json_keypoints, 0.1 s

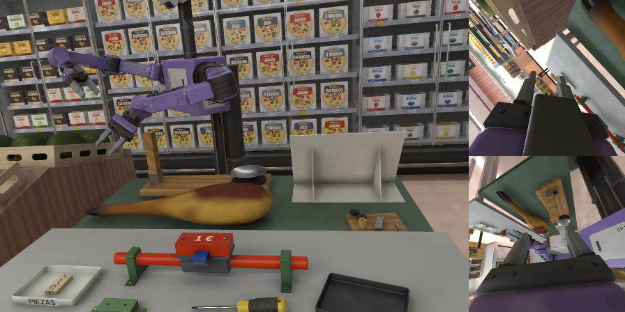R 506 -88 1234, -34 56 -76, -85 -52 0, 69. L 566 293 1074, 81 22 -54, -57 51 -65, 44. Base. Camera 844 1599 1383, -50 -82 -29, -83 54 -9
{"right": {"points": [546.2, -154.5, 1325.3, 543.9, -64.4, 1234.4, 467.7, -111.0, 1234.1]}, "left": {"points": [468.4, 266.9, 1139.1, 548.0, 309.6, 1053.9, 584.0, 277.0, 1095.0]}, "base": [0.0, 0.0, 0.000]}

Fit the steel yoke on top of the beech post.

{"right": {"points": [547.1, -153.4, 1325.1, 544.7, -63.3, 1234.1, 468.5, -109.9, 1233.8]}, "left": {"points": [468.9, 267.6, 1139.0, 548.3, 310.4, 1053.7, 584.4, 277.9, 1094.7]}, "base": [0.0, 0.0, 0.118]}
